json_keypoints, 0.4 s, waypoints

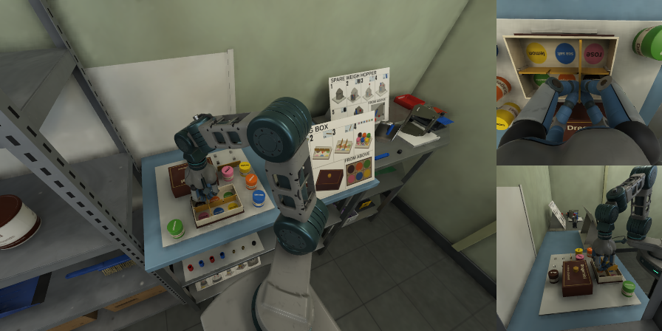R 491 53 64, -2 0 -100, 77 63 -1, 4, tips 0 -11 158, 13 0 157, 0 12 157, -11 0 157. Base. Camera 27 125 672, 62 -33 -71, -47 -88 1
{"arm": {"points": [493.7, 53.1, 184.2, 482.2, 45.5, 64.4, 500.7, 60.6, 64.0], "thumb": [0.0, -10.5, 157.7], "index": [12.5, 0.0, 157.3], "middle": [0.0, 12.4, 157.2], "ring": [-11.3, 0.0, 156.7]}, "base": [0.0, 0.0, 0.000]}

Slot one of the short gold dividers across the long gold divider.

{"arm": {"points": [493.5, 53.0, 181.3, 483.7, 46.8, 61.5, 499.2, 59.4, 61.2], "thumb": [0.0, 2.3, 150.5], "index": [-6.4, -1.0, 145.6], "middle": [1.0, -5.5, 147.2], "ring": [4.7, -1.0, 146.8]}, "base": [-0.1, 0.0, 0.000]}
